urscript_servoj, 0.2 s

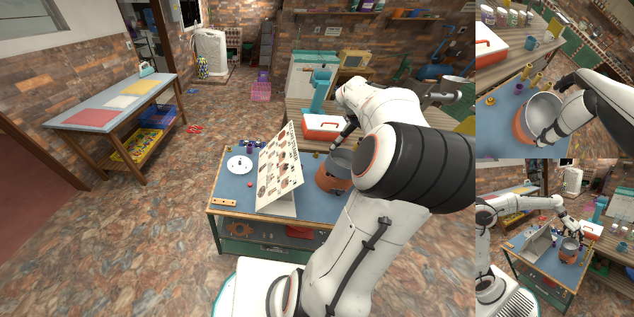R joints 15 16 88 -58 75 58, 630 -273 259, 2 0 -100, 16 -99 0, 134, tips 22 -12 176, 33 141 178, 9 145 178, -14 57 95, -30 56 85. Torso joints 420. Base. Camera 23 166 730, 70 9 -71, 13 -99 0
servoj([0.2702, 0.2752, 1.5384, -1.0168, 1.3033, 1.0170])
rq_move(4)
set_thumb([0.022, -0.012, 0.176])
set_index([0.033, 0.141, 0.178])
set_middle([0.009, 0.145, 0.178])
set_ring([-0.014, 0.057, 0.095])
set_little([-0.030, 0.056, 0.085])
set_torso([0.420])
set_base([0.000, 0.000, 0.0000])

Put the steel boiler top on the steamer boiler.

servoj([0.2368, 0.2594, 1.5036, -1.0341, 1.3773, 0.9849])
rq_move(44)
set_thumb([0.022, -0.001, 0.176])
set_index([0.033, 0.129, 0.178])
set_middle([0.009, 0.132, 0.178])
set_ring([-0.014, 0.058, 0.094])
set_base([0.000, 0.000, 0.0001])
